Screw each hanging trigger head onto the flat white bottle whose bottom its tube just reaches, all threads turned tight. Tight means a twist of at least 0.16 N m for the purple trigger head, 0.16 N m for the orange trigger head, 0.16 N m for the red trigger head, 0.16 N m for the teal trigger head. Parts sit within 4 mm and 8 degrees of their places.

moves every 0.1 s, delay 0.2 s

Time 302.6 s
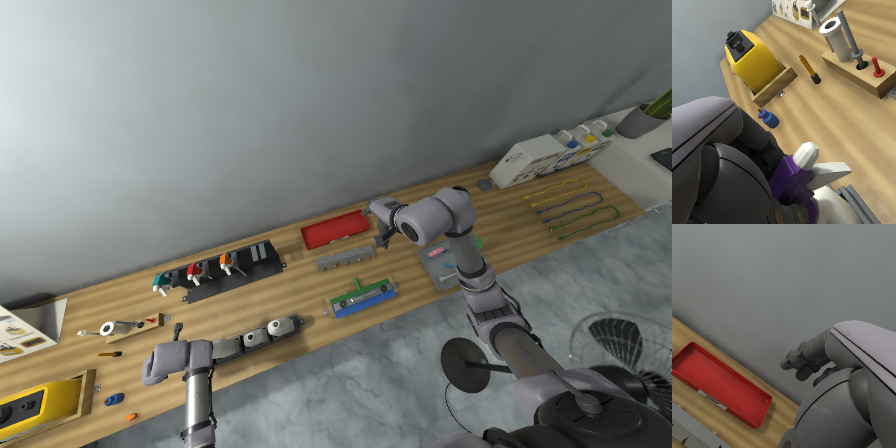C561 R529640327500600500465500594096t515488623i526605624m505606625r484606622l460602603e591639266 L368713243500600499600500506011t516469624i521443625m505444624r489460564l473462557e437649176

L504501500501559499500m500518491l500500498
L504501499501558499500r500500497l500500498
L503501498501553499500
L502501497501549499500r500499497l500499498
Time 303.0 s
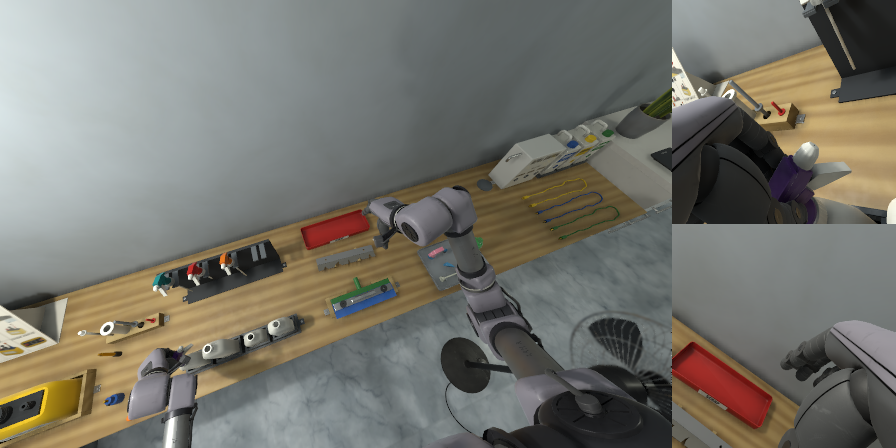C561 R529640327500600500465500594096t515488623i526605624m505606625r484606622l460602603e591639266 L370713243500600499572500431011t516469624i521443625m505444625r489460561l473462555e428642159

L502501497500547499500
L502501497500547499500
L502502497499547498500r500499498l500499498
L501501496499548498500
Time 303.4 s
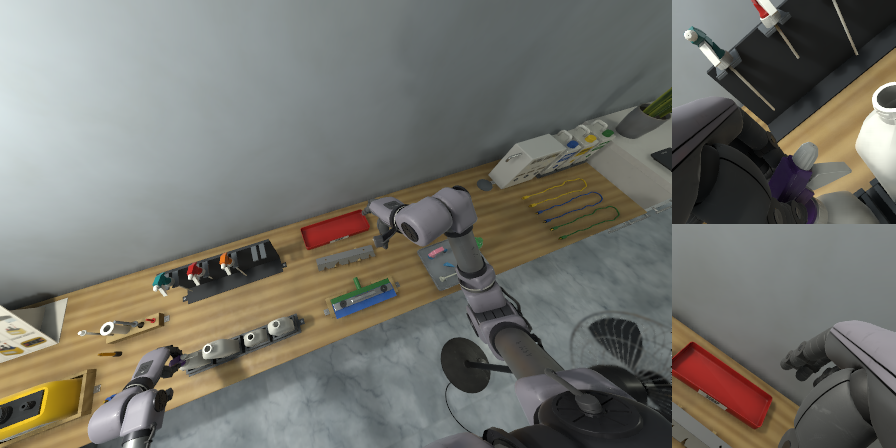C561 R529640327500600500465500594096t515488623i526605624m505606625r484606622l460602603e591639266 L371713242499600500514500401011t516469624i521443625m505444625r488459558l473462553e414633156

L501501496500550498500
L501501497500554498500r500499499l500499499
L500501497499558499500
L500501498499560499500
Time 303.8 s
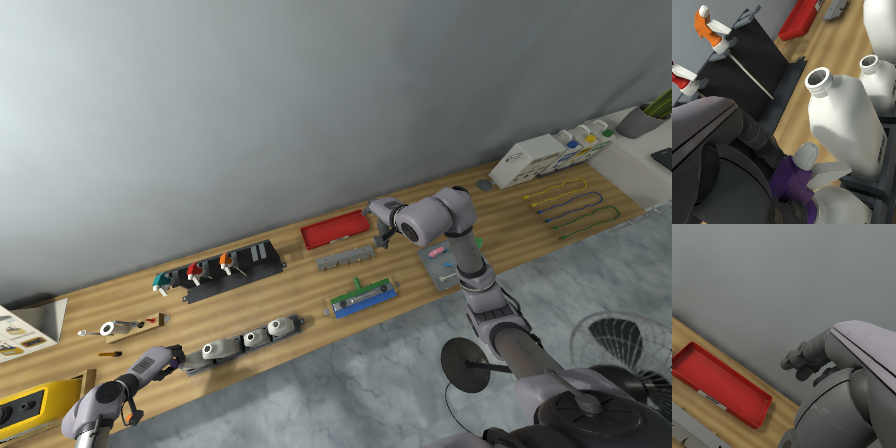C561 R529640327500600500465500594096t515488623i526605624m505606625r484606622l460602603e591639266 L371713241499600500447500415011t516469624i521443625m505444624r488458556l472461551e404630167

L500501498499558499500
L500501498498558499500
L500500498498552500500
L501500499498540500500
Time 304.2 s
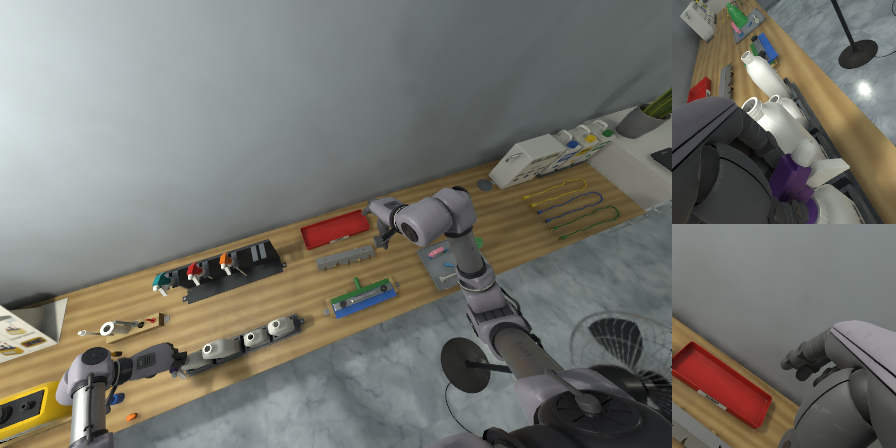C561 R529640327500600500465500594096t515488623i526605624m505606625r484606622l460602603e591639266 L371713240499600502402500482010t518469624i521442625m505445624r488457556l472460551e404633194

L500500499498527500500t498465483i498522490m500515491
hold
L500500499499504500500t495464483m500514492
hold
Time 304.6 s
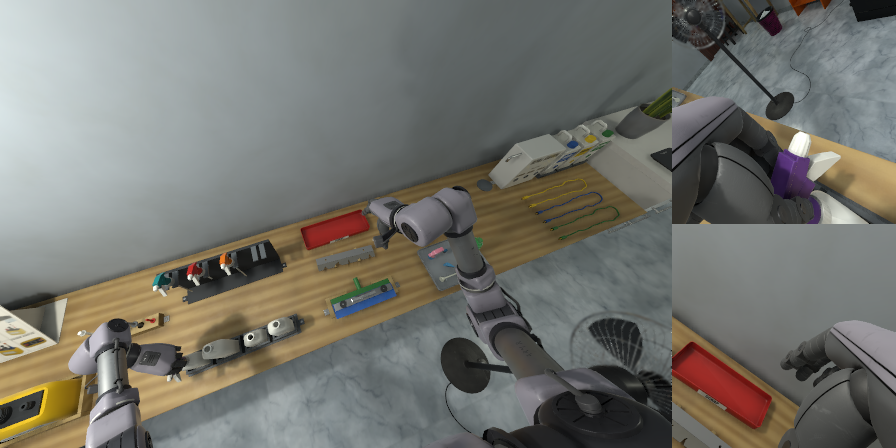C561 R529640327500600500465500594096t515488623i526605624m505606625r484606622l460602603e591639266 L371713240500600500402500521010t522469624i522441625m505447624r488457556l472460551e406633207

hold
L500499499499497500500t497481494i499512496m500507496
L500498499499493500500t501500500i500501500m500500499
L500498499500490500500t500501500i500499500m500499500
L500497500500488501500
